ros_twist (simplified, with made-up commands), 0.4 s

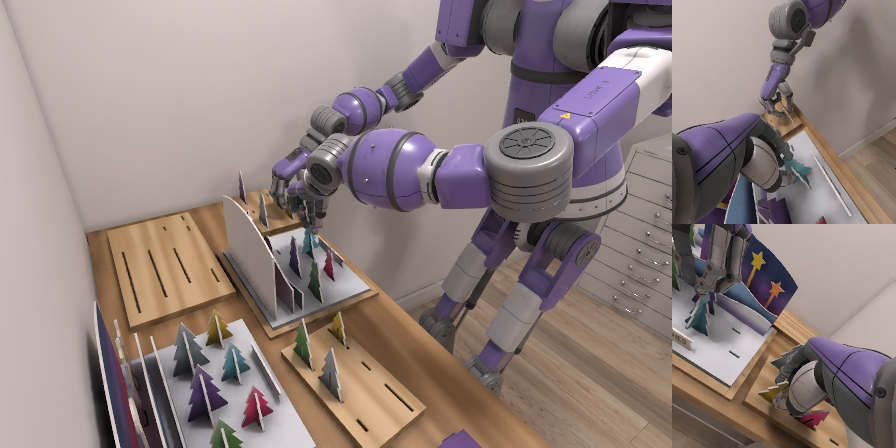R 446 -294 857, 9 1 -100, 98 16 9, 12, tips 15 33 125, 23 60 126, 6 60 125, -10 41 66. L 454 -101 902, -2 -6 -100, -14 99 -6, 12, tips 15 -33 124, 24 -61 125, 6 -59 124, -10 -40 66. Base. Camera 697 573 1337, -35 -78 -52, -92 39 3

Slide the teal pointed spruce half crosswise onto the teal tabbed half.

right_twist: {linear: {x: 0.000, y: 0.000, z: 0.000}, angular: {x: 0.00, y: 0.00, z: 0.00}}
right_gripper: {position: 0.012}
right_thumb: {thumb_x: 0.000, thumb_y: 0.000, thumb_z: 0.000}
right_index: {index_x: 0.000, index_y: 0.000, index_z: 0.000}
right_middle: {middle_x: 0.000, middle_y: 0.000, middle_z: 0.000}
right_ring: {ring_x: 0.000, ring_y: 0.000, ring_z: 0.000}
left_twist: {linear: {x: 0.002, y: 0.000, z: -0.033}, angular: {x: 0.00, y: 0.01, z: -0.19}}
left_gripper: {position: 0.013}
left_thumb: {thumb_x: 0.000, thumb_y: 0.000, thumb_z: 0.000}
left_index: {index_x: 0.000, index_y: 0.000, index_z: 0.000}
left_middle: {middle_x: -0.001, middle_y: -0.003, middle_z: 0.003}
left_ring: {ring_x: 0.000, ring_y: 0.000, ring_z: 0.000}
cmd_vel: {linear: {x: 0.000, y: 0.000}, angular: {z: 0.000}}
